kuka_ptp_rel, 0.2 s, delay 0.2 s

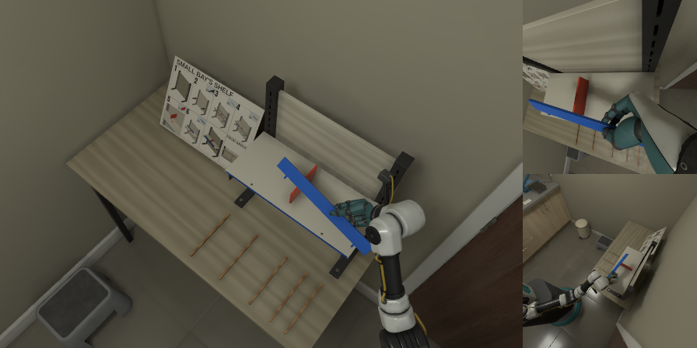R joints 80 20 65 21 -105 96, 700 -361 371, 55 66 -51, 25 -72 -65, 2, tips 15 37 123, 24 54 125, 5 54 125, -10 43 56, -22 41 51. Torso joints 278. Base. Camera 392 99 1410, 43 -29 -86, -55 -84 2

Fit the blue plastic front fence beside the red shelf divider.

PTP_REL {A1 3.06, A2 -4.58, A3 -7.80, A4 -10.76, A5 6.32, A6 -4.72}
GRIP(0.0)
